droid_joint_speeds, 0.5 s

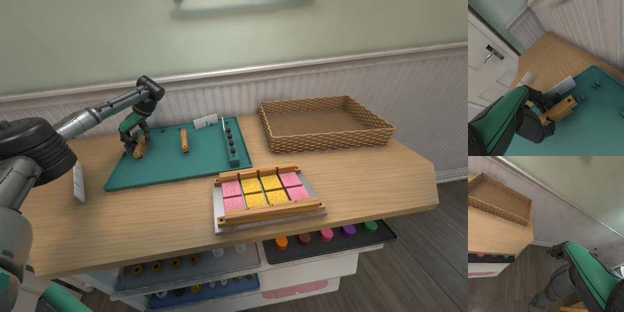R joints 92 78 -35 112 -94 102 -151, 444 -358 293, 0 0 -100, 100 0 0, 96, tips 15 -12 123, 21 106 124, 4 106 125, -13 107 122, -28 104 102. L joints 98 59 -87 56 54 -109 115, 518 600 41, -2 3 -100, 55 -83 -4, 27, tips 15 -26 124, 24 -68 125, 6 -67 125, -10 -40 66, -21 -39 60. Torso joints 190. Base. Head 23 29. Camera 168 36 387, 70 35 -63, 39 -92 -8

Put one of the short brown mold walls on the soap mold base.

[0.00, 0.00, 0.00, 0.00, 0.00, 0.00, 0.00, 0.00, 0.000, 0.000, 0.000, 0.000, 0.000, 0.000, 0.000, 0.000, 0.000, 0.000, 0.000, 0.000, 0.000, 0.000, 0.000, 0.00, 0.00, 0.00, 0.01, 0.00, 0.00, 0.01, 0.84, 0.000, -0.013, 0.000, 0.002, 0.012, 0.000, 0.000, 0.017, 0.000, 0.000, 0.000, 0.000, 0.000, 0.000, 0.000, 0.000, 0.000, 0.000, 0.000, 0.00, 0.00]
